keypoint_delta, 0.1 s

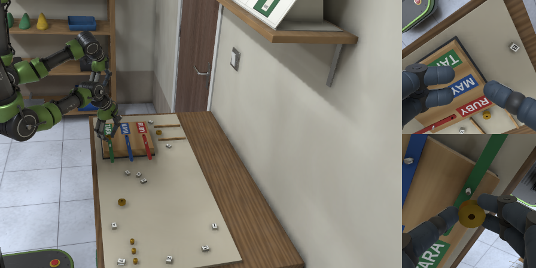R -302 854 1372, 1 100 0, -65 1 -76, 18, tips 0 -18 145, 12 17 146, -12 19 146. L -373 740 1587, 3 100 -1, 38 -1 93, 26, tips 0 22 129, 12 -21 131, -12 -21 131. Base. Camera 957, 5 51 86, 100 -10 0

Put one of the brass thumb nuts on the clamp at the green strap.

R507504496489500490510500512t500508497i500494498m500492497 L500500500502500504498500496t500501500i500500500m500500500 B500500500
